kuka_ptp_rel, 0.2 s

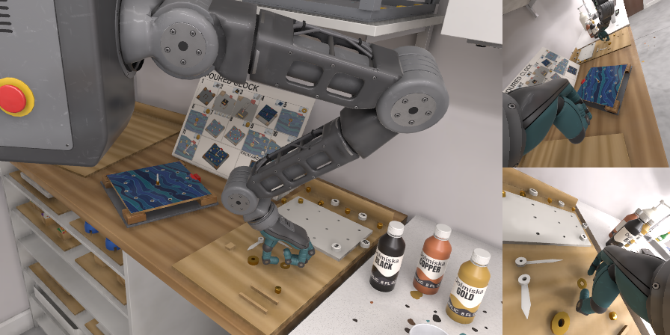R joints 7 84 -76 131 13 -85 161, 177 -437 914, 0 -1 -100, 8 -100 0, 19, tips 16 23 106, 17 71 108, 6 44 74, -10 41 66. L joints 75 38 -90 79 115 -62 -69, 553 114 1079, 0 0 -100, 15 99 0, 0, tips 21 -44 80, 17 -48 124, 7 -44 74, -10 -40 66. Torso joints 621. Base. Camera -573 -341 1522, 89 -1 -45, 2 -100 6

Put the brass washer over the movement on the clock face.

R: PTP_REL {A1 -0.04, A2 -1.12, A3 0.04, A4 -1.40, A5 -0.20, A6 0.27, A7 -0.24}
R: GRIP(19.1)
